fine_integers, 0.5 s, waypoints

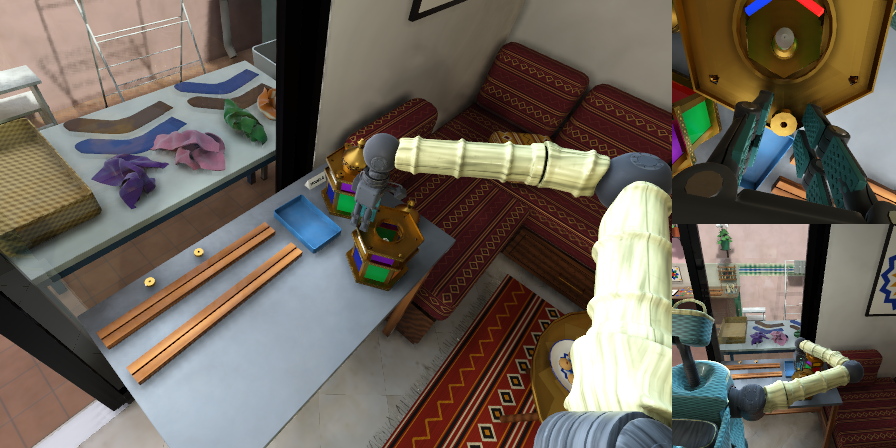R 662 -466 193, -1 0 -100, -36 93 1, 33. Base. Camera 278 83 948, 42 -48 -77, -63 -76 13
66188,-46622,19328,5759,-30827,-67,3331,0,0,0

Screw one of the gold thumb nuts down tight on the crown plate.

66216,-46623,19347,5730,-30819,-69,1934,-2,2,-11
